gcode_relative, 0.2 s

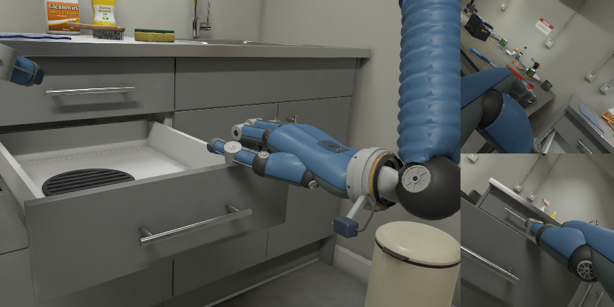R 632 -209 44, 68 1 -73, 73 0 68, 0, tips 106 152 127, 41 129 167, 9 135 177, -23 126 169. L 621 244 285, 75 -60 -29, -64 -76 -8, 154, tips 26 17 196, 37 -167 199, 7 -168 200, -22 -169 194. Camera 111 263 324, 75 -59 -28, -61 -79 5

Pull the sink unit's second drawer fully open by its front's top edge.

T1 G91 G1 X-18.7 Y0.0 Z0.0 A0.0 B0.5 C0.0 S0.0
T2 G91 G1 X0.0 Y0.1 Z0.0
